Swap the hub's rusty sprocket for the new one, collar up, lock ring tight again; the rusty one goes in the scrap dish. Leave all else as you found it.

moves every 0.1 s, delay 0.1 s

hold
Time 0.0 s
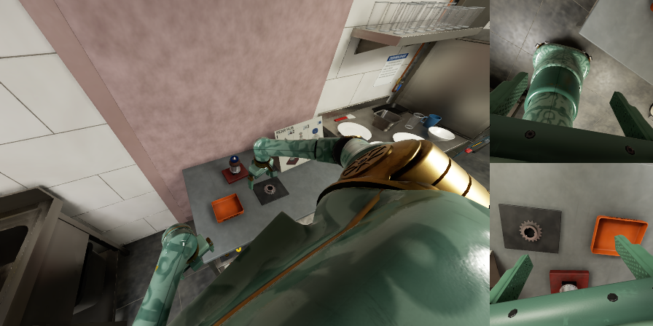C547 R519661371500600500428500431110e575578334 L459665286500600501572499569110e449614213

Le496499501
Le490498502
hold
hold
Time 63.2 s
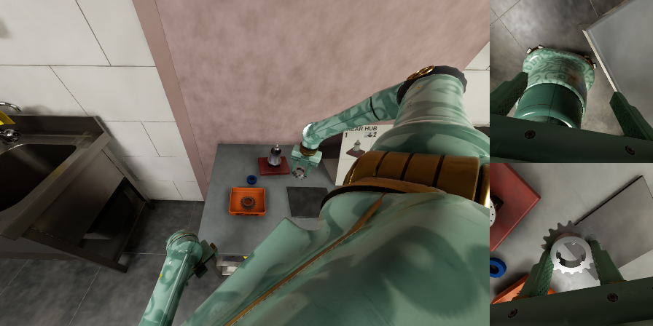C547 R562643373500600499590499456049e594536334 L464665281500600501572499569110e450615210

R482479529501505500500
R482479530501505500500e493554494
R477478532501505500500
R474477535501505499500
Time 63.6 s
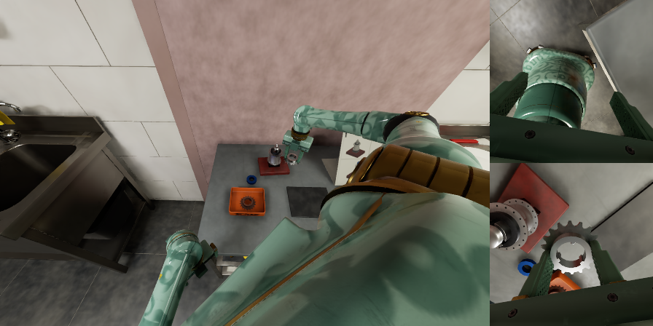C547 R554634386499600500586500449049e596557329 L463665281500600501572499569110e449615210

R474477537501504499500
R475481536
R480492529501502500500
R486505520
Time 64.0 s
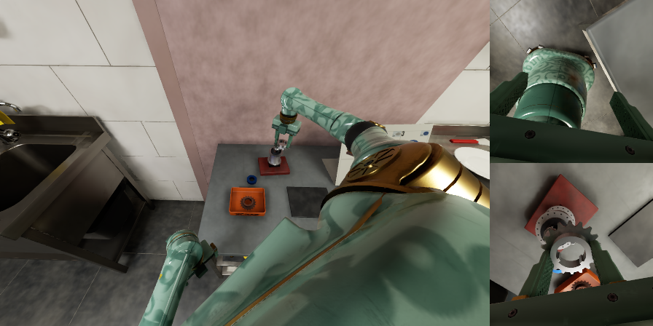C547 R545626399500600500583500445049e581568336 L464665281500600501572499569110e449615210

R492513510
R498514503
R501509500
hold
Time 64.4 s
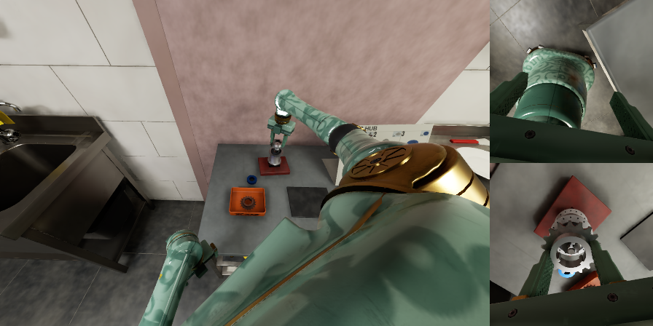C547 R541631405500600500583500444049e572572339 L464665281500600501572499569110e450615210

R500500500
hold
hold
R500501499500501500500
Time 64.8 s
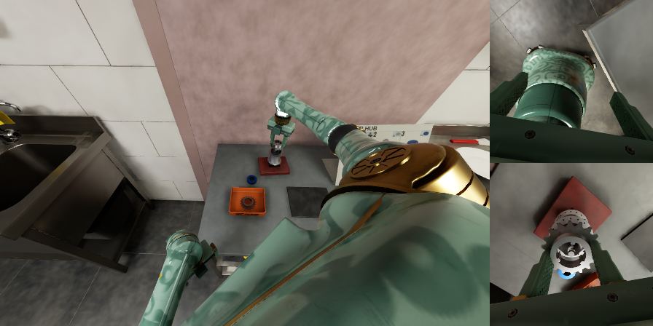C547 R541632405500600500583500444049e571572339 L464665281500600501572499569110e450615210

R499503499499502500500
R499504499
R499504499
R500505499
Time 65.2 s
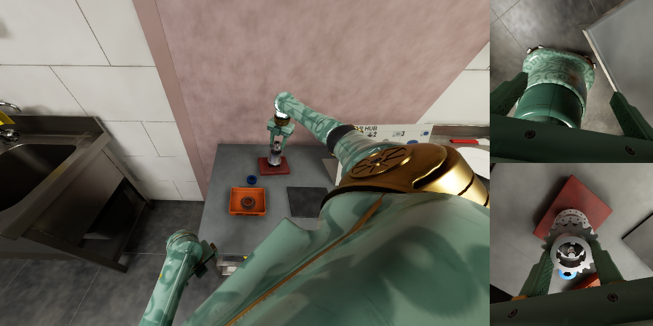C547 R541633405500600499582500442049e570573339 L464665281500600501572499569110e450615210

R500505499
R500504499
R500504500
R500504500
